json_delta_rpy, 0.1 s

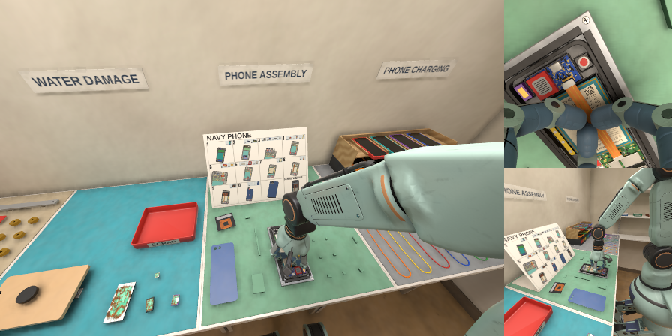R 276 44 16, -2 0 -100, 87 50 -1, 5, tips 0 -11 132, 10 6 132, -9 4 132. Base. Camera 64 196 576, 76 -12 -64, -16 -99 0

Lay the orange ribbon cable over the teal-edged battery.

{"arm": {"grip": 0.06, "middle": {"middle_x": 0.0, "middle_y": 0.0, "middle_z": 1.0}}}
